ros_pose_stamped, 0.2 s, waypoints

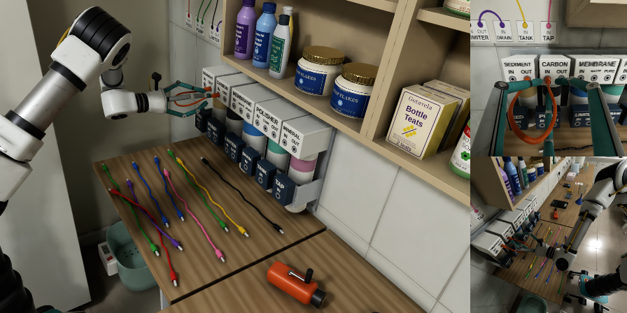R 723 79 272, 100 -7 -6, -9 -86 -49, 31, tips 0 -22 199, 19 11 199, -18 11 200. Base. Camera 126 -899 780, 51 67 -54, 82 -57 8
pose: {position: {x: 0.7225, y: 0.0786, z: 0.2720}, orientation: {x: -0.698, y: 0.212, z: -0.667, w: 0.151}}
gripper: {position: 0.0307}
thumb: {thumb_x: 0.0000, thumb_y: -0.0217, thumb_z: 0.1993}
index: {index_x: 0.0190, index_y: 0.0111, index_z: 0.1993}
middle: {middle_x: -0.0185, middle_y: 0.0110, middle_z: 0.1997}
base: {forward: 0.0000, left: 0.0000, turn_left: 0.000}

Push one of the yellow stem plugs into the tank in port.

pose: {position: {x: 0.6794, y: 0.0792, z: 0.2694}, orientation: {x: -0.727, y: 0.218, z: -0.635, w: 0.142}}
gripper: {position: 0.0309}
thumb: {thumb_x: 0.0000, thumb_y: -0.0220, thumb_z: 0.1995}
index: {index_x: 0.0188, index_y: 0.0109, index_z: 0.1992}
middle: {middle_x: -0.0183, middle_y: 0.0110, middle_z: 0.1997}
base: {forward: 0.0002, left: 0.0001, turn_left: 0.000}
